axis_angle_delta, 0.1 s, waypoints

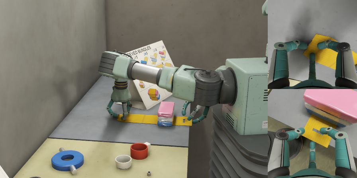R 432 163 28, -11 63 -77, 92 -23 -32, 49, tips 0 -33 146, 28 16 146, -28 17 147. L 526 466 2, 1 2 -100, 70 -71 0, 30, tips 0 23 133, 20 -12 132, -20 -11 133. Base. Camera -1050 566 674, 94 -10 -32, -10 -99 -1

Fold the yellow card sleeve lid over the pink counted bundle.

right position: -0.1 0.1 0.0; rotation: 0.09 -0.09 -0.99 0.6; gripper: 5.0; index: 0.1 0.0 0.0; middle: 0.1 0.0 0.0
left position: 0.0 -0.4 -0.2; rotation: 0.97 -0.25 0.00 3.1; gripper: 1.4; thumb: 0.0 -0.7 -0.4; index: -0.9 0.5 -0.5; middle: 0.9 0.5 -0.5
base: 0.0 0.0 0.0
